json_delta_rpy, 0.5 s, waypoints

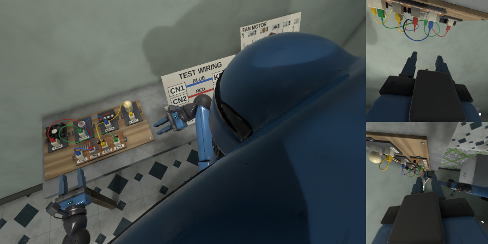R 411 -277 132, 50 67 -55, -87 40 -30, 25. L 512 78 129, 90 -43 -5, 43 90 -1, 50. Base. Head -49 58. Camera 76 -52 798, 35 -40 -84, -75 -66 0

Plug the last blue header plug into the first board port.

{"done": true}
